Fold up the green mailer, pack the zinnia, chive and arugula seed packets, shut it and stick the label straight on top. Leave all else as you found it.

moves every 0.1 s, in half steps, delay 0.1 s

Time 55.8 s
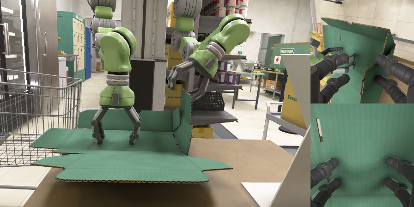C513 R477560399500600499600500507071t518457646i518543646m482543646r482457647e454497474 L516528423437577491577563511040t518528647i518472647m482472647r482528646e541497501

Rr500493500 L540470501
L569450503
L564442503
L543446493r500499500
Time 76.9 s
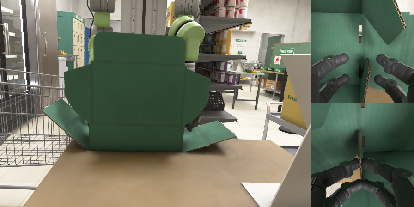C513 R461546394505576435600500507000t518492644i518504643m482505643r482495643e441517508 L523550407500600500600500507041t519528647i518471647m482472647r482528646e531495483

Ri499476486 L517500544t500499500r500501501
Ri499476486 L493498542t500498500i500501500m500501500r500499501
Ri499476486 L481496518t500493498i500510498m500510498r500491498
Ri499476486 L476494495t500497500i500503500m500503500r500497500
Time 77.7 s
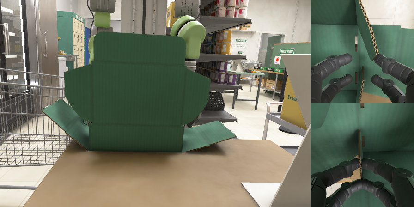C513 R461546394505576435600500507000t519492644i518504643m482505643r482495643e441517508 L522549412500600500600500507030t519524646i518477646m482478646r482522646e530496488

Ri499476486 Lt500477490i500532485m500531485r500469485
Ri498476486 Lt500486494i500519491m500519491r500481491
Ri498476486 Lt500512506i500481508m500481508r500518508
Ri498476486 Lt499515506i500477508m500477508r500522508
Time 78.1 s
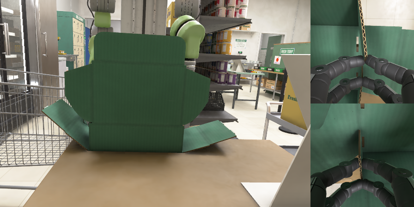C513 R461547394505576435600500507000t519492644i518504643m482505643r482495643e441517508 L522549412500600500600500507000t519510642i518496640m482495640r482505640e530496488

Ri498476486 L501502501t499515506i500475508m500474508r500526508
Ri498476486 Lt500504501i500492502m500491502r500509502
Ri498476486 Lt500498499i500502499m500502499r500498499
Ri498476486 Lt500496498m500506498r500494498
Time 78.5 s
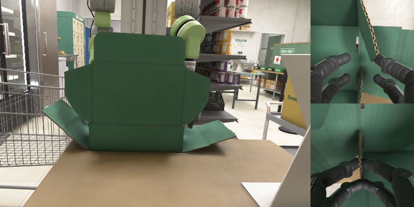C513 R461547394505576435600500507000t519492644i518504643m482505643r482495643e441517508 L522549412500600500600500507034t518524648i518474648m482473648r482527648e530496488

Ri498476486 Lt500497499i500504499m500505499r500495499
Ri498476486
Ri498476486 Lm500502500r500498500
Ri498476486 Lt500498500i500502500m500502500r500497500
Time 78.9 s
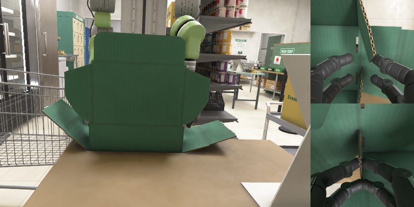C513 R461547394505576435600500507000t519492644i518504643m482505643r482495643e441517508 L522549412500600500600500507026t518521647i518479646m482479647r482521647e530496488

Ri498476486 L496500498t500497499i500503499m500504499r500496499
Ri498476486 L493502496t500491497i500512496m500513496r500487496
Ri498476486 L493504496t500484494i500522491m500522491r500478491
Ri498476486 L493504496t500483493i500523490m500523489r500477489
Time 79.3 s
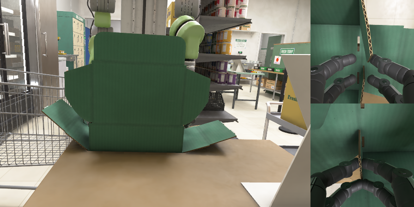C513 R461547394505576435600500507000t519492644i518504643m482505643r482495643e441517508 L521549411500600500600500507006t518512644i518490643m482491643r482509643e529496487

Ri498476486 Lt500486493i500520490m500519489r500480489
Ri498476486 L496500498t500487493i500517491m500520489r500480488
Ri498476486 Lr500480489
Ri498476486 Lt500488494m500519490
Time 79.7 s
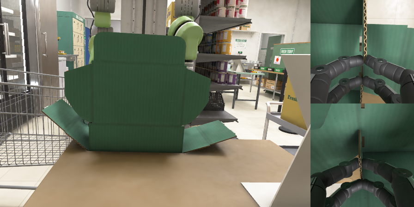C513 R461547394505576435600500507000t519492644i518504643m482505643r482495643e441517508 L520550410500600500600500507000t518509643i518495641m482494642r482507642e529496486

Ri498476486
Ri498476486
Ri498476486
Ri498476486
Ri498476486
Rt500517492i498478487m500477487r500522487 Lt500489495i500514493m500517491r500482491
R499506501t500515493i498480489m500480489r500520489 L500502500t500491495i500512494m500515492r500484492
R499502501t500511495i499485492m500484492r500515492 L500504500t500492496i500510495m500513494r500486493
R500502500t500504498i499494497m500494497r500506497 Lt500493497i500509496m500511495r500487494
Rt500500499i500500499m500500499r500500499 L500504503t500494497i500508496r500488494
Rt500499500i500501500m500501500r500499500 Li500507497m500510496r500489495
Rt500499500i500501500m500501500r500499500 Lt500494497i500506497r500490495
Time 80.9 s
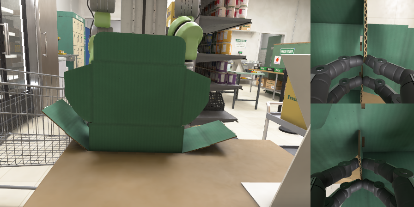C513 R461547394504576435600500507000t518490645i518506643m482507644r482493643e442517508 L520550410500600500600500507000t518509643i518495641m482493642r482507642e529496486

Rt500498500i500502500m500502500r500499500 Lt500495498m500509496
Rt500495500i500507501m500506501r500495501
Rt500488501i500513502m500512502r500488502 Lr500490496
Ri500513502m500512502r500488502 Li500506498
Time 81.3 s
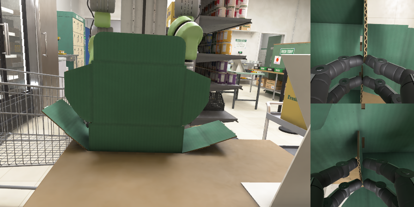C513 R461547394505576436600500507008t518486645i518510644m482510644r482490644e442517508 L520550410500600500600500507000t518509643i518495641m482493642r482507642e529496486

Rt500494501i500510502m500510502r500490502 Lr500491496
Rm500506501 Li500505498m500508496
Ri500503501r500497501
R499496501t500499500i500502500m500503500r500497500
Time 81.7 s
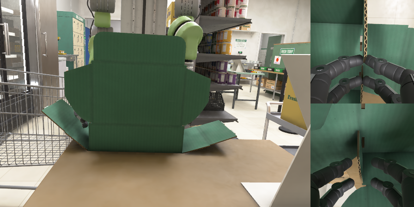C513 R461547394505576435600500507028t518478646i518522646m482522646r482478646e442517508 L520550410500600500600500507000t518510643i518495642m482493642r482507642e529496486

R484474509506504492500i500502500r500498500
R470446518515508481500t500498500i500502500m500502500r500498500
R458434520519510476500
R451438519520512475500t500498500i500502500m500502500r500498500 Lm500508497
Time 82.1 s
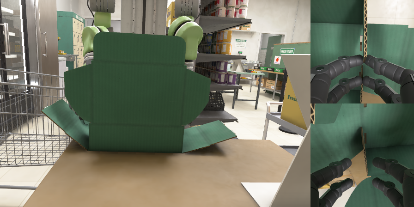C513 R457540396509579440600491503032t518476646i518524646m482524646r482477646e441515507 L520550410500600500600500507000t518510643i518495642m482493642r482507642e529496486

R444442514522512474500
R439444511522510474500t500498500i500502500m500502500r500498500 Li500506497
R433458511520510475500
R429474512522510477500i500502500m500501500r500498500
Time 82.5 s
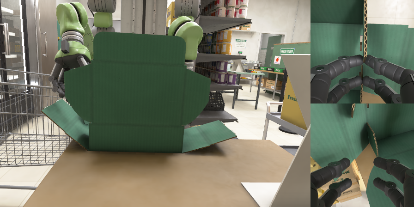C513 R444528400521585452595471491036t518474646i518526646m482526646r482474646e435507500 L520550410500600500600500507000t518510643i518495642m482493642r482507642e529496486

R418496512520510478500
R405516513518510478500t500499500m500501500
R401536514518510478500r500499500
R406546515519510479500t500498500i500501500m500502500r500499500
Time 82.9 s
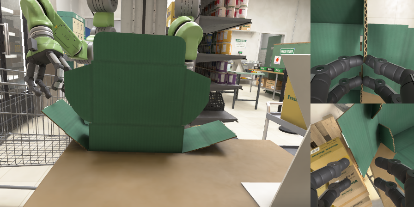C513 R426531403533587462588458480038t518473646i518527646m482527646r482473646e426503496 L520550410500600500600500507000t518510643i518495641m482493642r482507642e529496486

R430548511519510479500r500499500
R457548507518510478500t500498500i500502500m500502500r500498500
R480552505518512478500
R493552504518512478500t500498500i500503500m500503500r500497500
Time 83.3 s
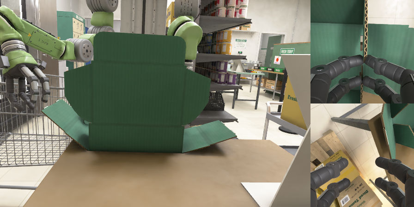C513 R415542404545585471578447467042t518471646i518529646m482529646r482471646e419501492 L520550410500600500600500507000t518510643i518495641m482493642r482507642e529496487

R525528503512502483500 L503508503
R556498504502492490500t500498500i500503500m500503500r500497500 L503510503
R575470503499480496500t500495500i500505500m500505500r500495500 L501516501500500500500
R578456501497468497500i500505500 L503522497499502501500r500492497
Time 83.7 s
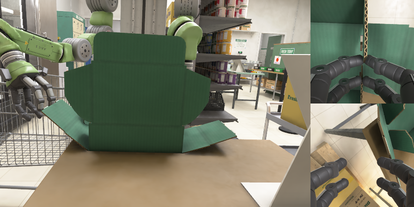C513 R424543405553581477575442468048t518468646i518532646m482532646r482468646e420501490 L520550410500600499600500507000t518509643i518495641m482493642r482507642e529496486

R581454495499464499500i500505500 L503530494497502500500i500505498
R582464494501466499500r500498500 L503534494
R581476495501468499500i500503500 L502534496497500500500
R575484498500472500500 L502532496
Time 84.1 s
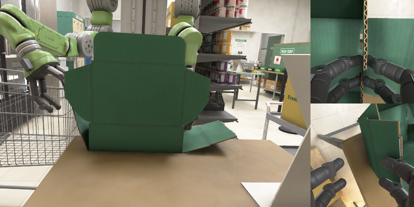C513 R439536404558581489580441485054t518465646i518535646m482535646r482465646e423497485 L520554408500600497600500506000t518509643i518495641m482493642r482507642e529497486

R550490500500482500500 L503530497497500500500
Ri500501501 L503528497
R503498503 L501524499497500500500
L500518500
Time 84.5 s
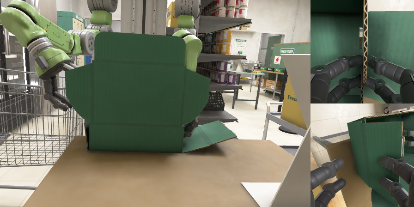C513 R447534404558581496581441494055t518465646i518536647m482535646r482465646e426494482 L521559406500600495600500506000t518509643i518495641m482493642r482507642e529499486

L501514501
hold
L503510503
hold
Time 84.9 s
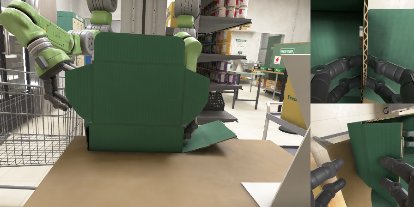C513 R447534404559581496581441494055t518465646i518536647m482535646r482465646e426494482 L521560406500600494600500506000t518509643i518495642m482493642r482507642e529500486

Ri500501500
hold
R503498500
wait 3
R523500498499492499500 L501502504497500500500t500492496i500509495m500512494r500488494
R545504496499484496500 L501496504t500488493i500516491m500518490r500482490
R561514497500482500500 L501496504497500500500t500487493i500517490m500519489r500481489
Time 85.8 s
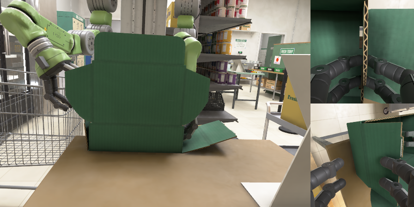C513 R448534404559581497581441495055t518465646i518536647m482535646r482465646e427494481 L521560406500600493600500506000t518509643i518495641m482493642r482507642e529500487

R561524500500484506500 Lr500481490
R551536504498488513500i500501500
R541544505499496520500i500499500m500499500r500501500
R531544506498500527500
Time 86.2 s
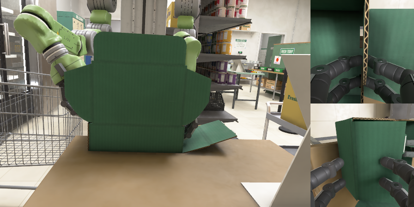C513 R461540403555583504583445506056t518465646i518537647m482535646r482465646e433495478 L521559406500600492600500506000t518509642i518495641m482494642r482507642e529501488

R524540505498500532500t500502500i500497500m500498500r500503500
R515534505496500537500t500503500i500496500m500497500r500504500
R511528503498500538500t500509499i500487498m500488498r500513498
R508524503498500538500t500505499i500492499m500491499r500508499
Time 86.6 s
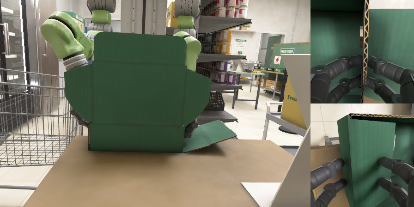C513 R464548404538593502592462506052t518466646i518534647m482534646r482467646e438497479 L521559406500600492600500506000t518509642i518495641m482494642r482507642e529501488

R506520500498500535500t500506499i500492499m500491499r500508499
R504522502498500530500
R500524503498500527500i500498500m500497500
R497522503498500524500i500498500r500506499
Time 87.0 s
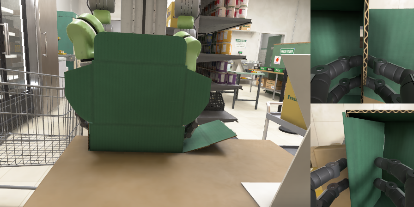C513 R465553404511599501599489506037t518473646i518525645m482524645r482473646e445498479 L521559406500600492600500506000t518509642i518495641m482494642r482507642e529501488

R494518503498500518500t500503500i500497500m500497500r500507499
R493510501500500511500t500507499i500491498m500490498r500510498
R494504503t500508499i500489498m500489498r500511498
R493502501t500508498i500488497m500488497r500512497
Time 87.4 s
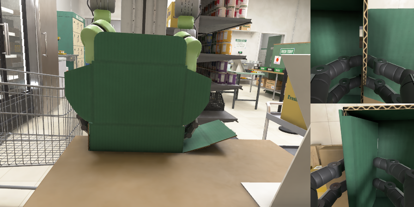C513 R464556404500600500600500507031t518476645i518523645m482522645r482478645e447498479 L521559406500600492600500506000t518509642i518495641m482494642r482507642e529501488

R493498501t500509498i500489497m500488497r500513496
R493496501t500509498i500489497m500487497r500514496
R493496501i500488496m500486496r500515496
R493496501t500509497i500486495m500485495r500515495
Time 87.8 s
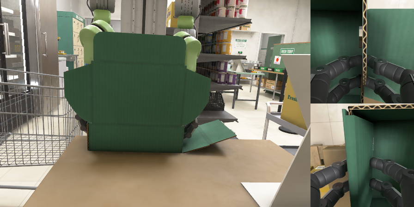C513 R462556404500600500600500507020t518482645i518518645m482518645r482482645e447499479 L521559406500600492600500506000t518509642i518495641m482494642r482507642e529501488

R494498503t500509496i500485494m500484493r500516494
Rt500510496i500484494m500482493r500517493
R497498503t500511496i500482493m500481492r500518492
Rm500480492r500519492
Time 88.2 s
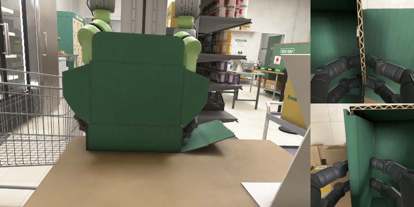C513 R461556404500600500600500507019t518483645i518518645m482517645r482483645e446499480 L521559406500600492600500506000t519509642i518495641m482493642r482507642e529501488

Rt500512495i500481492m500479491r500520491
Rt500513494i500480491m500478490r500521490
R500502500
R501506501t500508497i500488495m500486494r500515494
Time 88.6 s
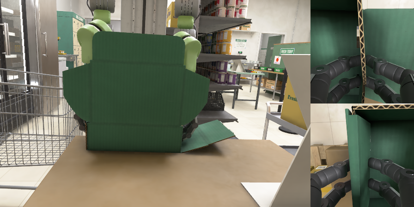C513 R461556404500600500600500507011t518486644i518512643m482512643r482486643e446499479 L521559406500600492600500506000t519509642i518495641m482493642r482507642e529501488

R501510501t500503499i500495498m500493497r500509497
R500512503t500500501i500499500m500497499r500505499
R500512503t500500501i500501501m500499500r500504500
R500516503t500499500i500502501m500499500r500503500
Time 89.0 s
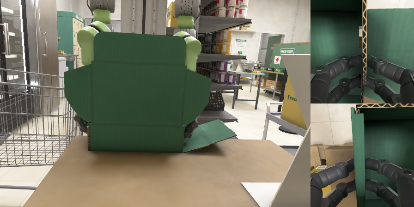C513 R461557403500600500600500507006t518488643i518510642m482509642r482488642e446499479 L521559406500600492600500506000t518509642i518495641m482494642r482507642e529501488

Ri500502501m500500501r500503500
R501506504t500504499i500497500m500496500r500507498
R501502504t500504500i500495499m500495499
Rr500506499
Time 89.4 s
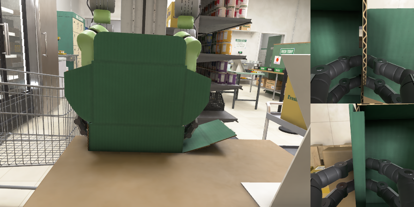C513 R461559403500600500600500507007t518488643i518511643m482510643r482488643e446500480 L521559406500600492600500506000t518509642i518495641m482494642r482507642e529501488

Rt500502500i500497499
hold
Rm500496499
Rt500508497i500489496m500488495r500514494 Lt500494497i500509496m500510495r500490495
Rt500515492i500479489m500478488r500524487 Lt500499500i500501500m500501500r500499500
Rt500517492i500477488m500476487r500526486 Lt500501500i500499500m500499500r500501500
Rt500516492 Lt500501500i500498500m500499500r500501500
Lm500499500
hold
L501496501t500503500i500497500m500497500r500503500
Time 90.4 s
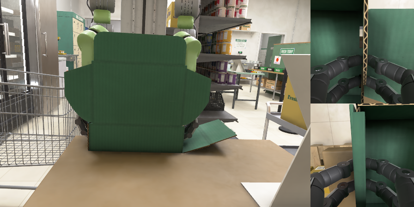C513 R461559403500600500600500507004t518489644i518509643m482509643r482489644e446500480 L521559406500600492600500506002t518511643i518493642m482491642r482509643e529501488

L500492500t500504500
L501472501t500505501i500494501m500494501r500506501
L504442502t500507502i500491503m500492503r500510502
L507420502t500508502i500489503m500490503r500510502
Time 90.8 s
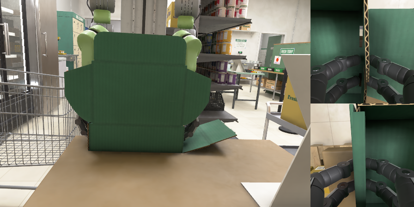C513 R461559403500600500600500507004t518489644i518509643m482509643r482489644e446500480 L521555406500600492600500506011t518516644i518489642m482487643r482514643e529499488

L508414503t500507502i500490504m500491503r500508503
L518428505500494506500
L537452509498484513500t500502501i500496501m500496501
L556476516497478517500i500498501
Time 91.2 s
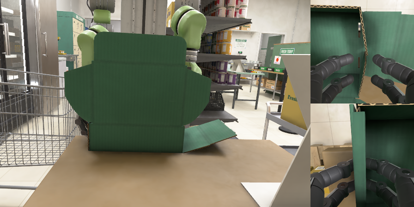C513 R461559404500600500600500507004t518489644i518509643m482509643r482490644e446500480 L524540406498600491600503509029t518523646i518478646m482478646r482523646e532494488

L572492517497476520500
L584500519495474521500
L593506519495474521500
L599512519495476518500t500499500
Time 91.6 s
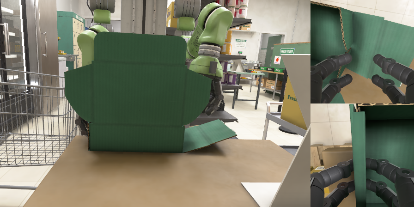C513 R461559404500600500600500507004t518489644i518509643m482509643r482490644e446500480 L537538409487598487596516524032t518524646i518476647m482476646r482524647e539495492

L600516515497478517500
L600524512497478517500i500504499m500502500r500497499
L599536511497478517500t500496499i500509497m500508498r500492498
L587542511497478517500t500499500i500503499m500502500r500498500
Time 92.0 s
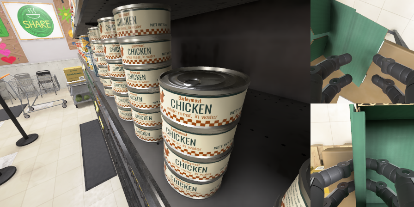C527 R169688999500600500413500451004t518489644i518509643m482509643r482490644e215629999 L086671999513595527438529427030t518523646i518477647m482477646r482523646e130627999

L444544461513476487500i500498501m500499501r500501501
L466544471513476487500t500501501m500497501
L481544481512474486500
L492532488511480488500i500499500
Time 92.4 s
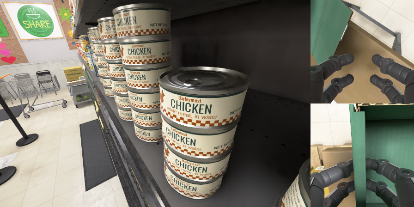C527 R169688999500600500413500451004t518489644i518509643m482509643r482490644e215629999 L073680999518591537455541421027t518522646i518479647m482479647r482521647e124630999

L498516494
L501502497502496499500
hold
hold
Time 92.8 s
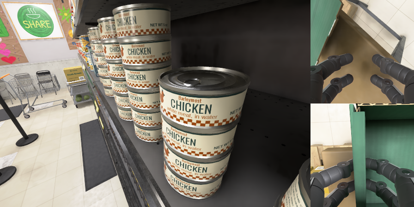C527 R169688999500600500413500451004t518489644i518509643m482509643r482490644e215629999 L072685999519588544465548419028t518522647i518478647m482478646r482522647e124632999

Rt500513494i500484492m500482492r500520491 L528494514r500501500
Rt500510495i500487494m500486494r500516493 L553486527502504499500t500503500i500497500m500497500r500503500
Rt500508496i500490496m500489495r500513494 L557464528509510495500t500507500i500493500m500493500r500507500
Rt500507497i500492497m500491496r500511495 L545444521517518493500t500502500i500498500m500498500r500502500
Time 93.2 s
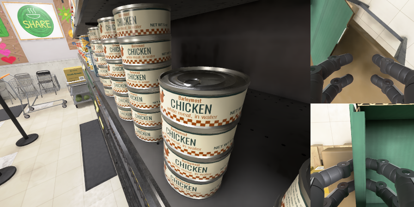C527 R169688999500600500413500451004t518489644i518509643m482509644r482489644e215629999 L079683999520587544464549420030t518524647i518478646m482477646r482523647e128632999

Rt500506498i500494498m500492497r500510496 L543442522518526490500t500505500i500490501m500494500r500506500
R499502498t500505498i500495498m500493497r500509497 L546452527512532492500t500502500m500498500r500502500
Rm500494498 L551458534506534494500t500508500i500483501m500492500r500508500
Ri500496499r500508497 L556460539501534497500t500507500i500483501m500493500r500507500
